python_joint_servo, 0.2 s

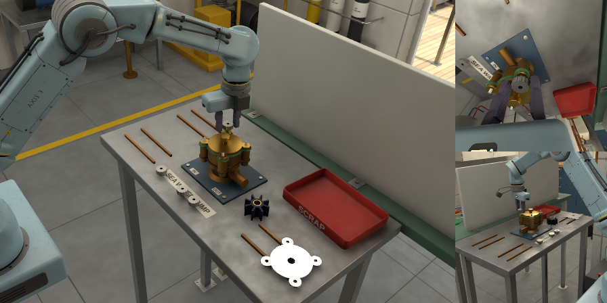R joints 14 37 2 77 -23 77 70, 633 -128 119, 0 -1 -100, 97 -23 0, 34. Torso joints 477. Base. Camera 31 -811 717, 52 61 -60, 78 -63 4
arm.servo_j([0.239, 0.648, 0.035, 1.347, -0.409, 1.351, 1.224])
arm.gripper.move(0.034)
torso.move(0.477)
base.move(0.000, 0.000, 0.000)

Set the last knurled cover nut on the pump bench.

arm.servo_j([0.176, 0.645, -0.093, 1.354, -0.325, 1.351, 1.628])
